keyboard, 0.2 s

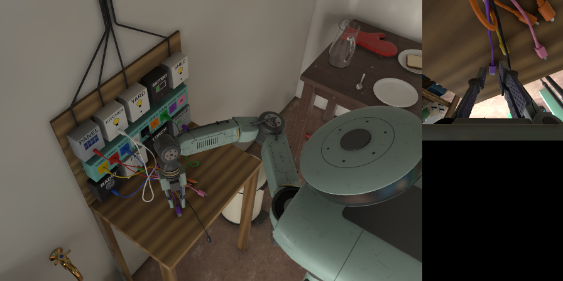R -124 1199 730, 6 98 -18, 95 0 31, 25. Base. Camera 1250, 0 77 64, 100 0 0

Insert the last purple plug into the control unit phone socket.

> f8 s2 i5 j2
